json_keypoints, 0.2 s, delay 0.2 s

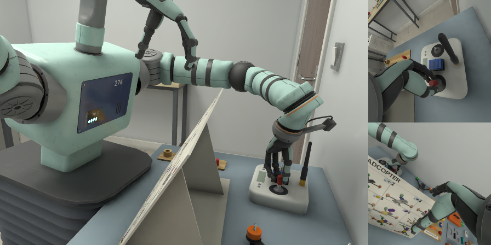R 357 -113 357, -8 0 -100, 100 0 -8, 81, tips 13 -10 103, 18 89 104, 3 90 105. L 562 110 70, 23 -24 -94, 66 -67 34, 17, tips 12 -24 105, 20 -53 105, 5 -54 104. Base. Camera 592 -529 402, -40 86 -32, 90 43 4
{"right": {"points": [367.6, -113.4, 476.6, 307.3, -113.2, 361.2, 407.6, -113.1, 352.7], "thumb": [12.6, -10.4, 103.3], "index": [17.8, 89.0, 104.3], "middle": [3.4, 89.6, 105.3]}, "left": {"points": [533.7, 139.0, 183.2, 574.1, 97.1, 76.6, 549.6, 122.4, 63.9], "thumb": [11.8, -23.6, 104.5], "index": [19.8, -53.0, 104.8], "middle": [4.7, -54.1, 104.4]}, "base": [0.0, 0.0, 0.000]}

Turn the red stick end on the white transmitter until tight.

{"right": {"points": [367.7, -113.5, 476.5, 307.5, -113.2, 361.2, 407.7, -113.1, 352.7]}, "left": {"points": [521.5, 106.6, 183.9, 580.5, 110.3, 77.6, 543.3, 108.0, 64.2], "thumb": [12.0, -22.9, 104.5], "index": [19.8, -54.9, 104.8], "middle": [4.7, -55.1, 105.4]}, "base": [-0.1, 0.0, 0.000]}
